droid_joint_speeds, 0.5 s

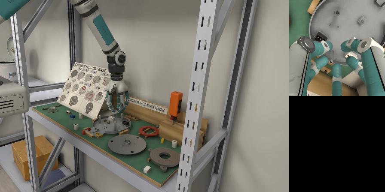R joints 5 37 106 -1 34 -77, 589 -51 115, 5 -2 -100, 29 96 0, 35, tips 0 -25 147, 23 -7 146, 15 21 147, -15 20 147, -24 -8 147. Torso joints 839. Base. Camera -56 -703 451, 77 58 -28, 62 -78 6

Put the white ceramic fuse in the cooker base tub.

[-0.47, -0.14, 0.35, -0.02, -0.20, 0.30, 0.78, 0.000, 0.000, 0.000, 0.000, 0.000, 0.000, 0.000, 0.000, 0.000, 0.000, 0.000, 0.000, 0.000, 0.000, 0.000, 0.000, 0.000, 0.000, 0.000]
